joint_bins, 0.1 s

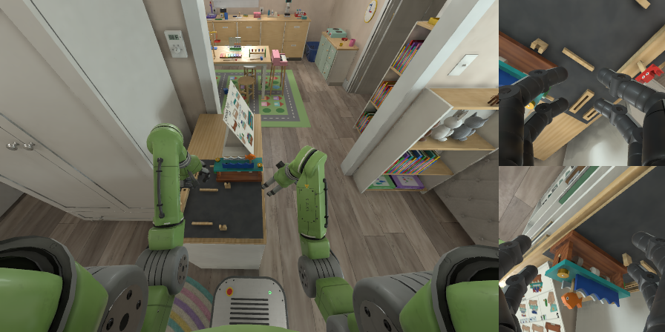R joints -6 -13 47 100 136 143 0, 505 -108 163, 34 25 -91, -71 70 -8, 100, tips 18 -58 147, 18 58 147, -18 58 147, -18 -58 147. L joints 4 -31 92 68 72 -158 10, 477 206 211, 19 -2 -98, -53 84 -12, 28, tips 18 22 147, 18 -22 146, -18 -22 146, -18 22 147. Torso joints 729. Base. Camera 119 -9 750, 62 2 -78, 2 -100 -1

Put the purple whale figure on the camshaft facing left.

128 128 128 128 128 128 128 203 128 128 128 128 128 128 128 128 128 128 128 128 139 122 121 139 133 123 105 56 128 128 128 128 128 128 128 128 128 128 128 128 128 128 128 128
